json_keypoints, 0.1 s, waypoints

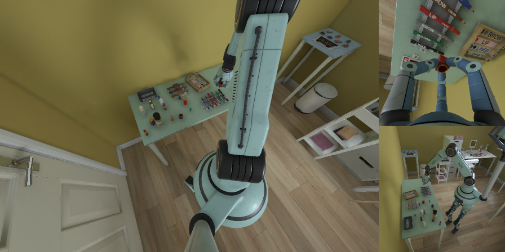R 329 -430 141, 17 -20 -96, 93 -28 23, 20, tips 0 -15 145, 16 9 146, -17 10 146. Base. Camera 17 165 744, 34 -33 -88, -70 -72 0
{"arm": {"points": [308.2, -405.3, 256.6, 310.5, -424.4, 136.5, 347.6, -435.3, 145.5], "thumb": [0.0, -15.4, 144.7], "index": [15.8, 9.4, 145.7], "middle": [-17.2, 9.6, 146.2]}, "base": [0.0, 0.0, 0.000]}

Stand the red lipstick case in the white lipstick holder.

{"arm": {"points": [261.6, -497.9, 250.0, 258.1, -507.8, 129.8, 281.3, -517.2, 132.5], "thumb": [0.0, -4.4, 139.7], "index": [-9.9, 1.4, 131.5], "middle": [9.6, -0.6, 130.2]}, "base": [-0.2, -0.3, 0.000]}
